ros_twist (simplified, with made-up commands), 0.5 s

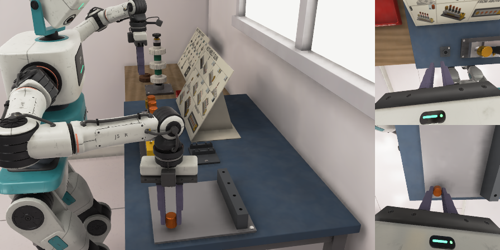R 373 -495 33, 0 -1 -100, 98 -18 0, 27. L 353 284 180, 0 0 -100, 7 -100 0, 21. Base. Camera 294 -1216 627, 15 89 -43, 99 -17 -1

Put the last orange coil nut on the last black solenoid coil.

right_twist: {linear: {x: 0.000, y: 0.147, z: 0.093}, angular: {x: 0.01, y: 0.01, z: 1.22}}
right_gripper: {position: 0.001}
left_twist: {linear: {x: 0.000, y: 0.000, z: 0.000}, angular: {x: 0.00, y: 0.00, z: 0.00}}
left_gripper: {position: 0.021}
cmd_vel: {linear: {x: 0.000, y: 0.000}, angular: {z: 0.000}}
